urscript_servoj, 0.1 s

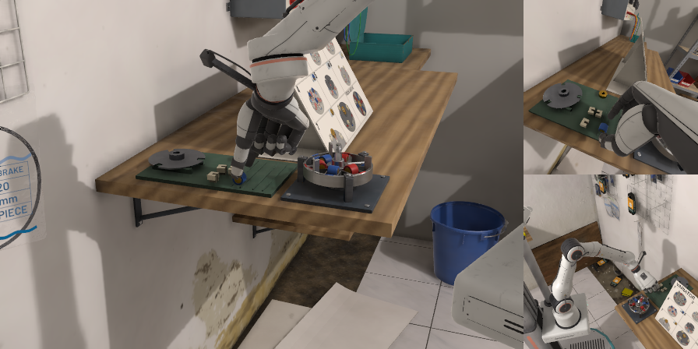R joints -22 19 115 -75 50 129, 659 102 53, 34 14 -93, 39 -92 0, 22, tips 22 36 177, 22 97 178, 9 61 105, -14 57 94, -30 56 84. Torso joints 491. Base. Camera -137 880 473, 65 -67 -37, -72 -69 -1
servoj([-0.3864, 0.3306, 2.0026, -1.3005, 0.8741, 2.2536])
rq_move(214)
set_thumb([0.022, 0.036, 0.177])
set_index([0.022, 0.097, 0.178])
set_middle([0.009, 0.061, 0.105])
set_ring([-0.014, 0.057, 0.094])
set_little([-0.030, 0.056, 0.084])
set_torso([0.491])
set_base([0.000, 0.000, 0.0000])

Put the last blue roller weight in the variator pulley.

servoj([-0.3836, 0.3570, 1.9935, -1.3082, 0.8580, 2.2695])
rq_move(226)
set_thumb([0.022, 0.039, 0.177])
set_index([0.022, 0.092, 0.178])
set_ring([-0.014, 0.057, 0.093])
set_little([-0.030, 0.055, 0.084])
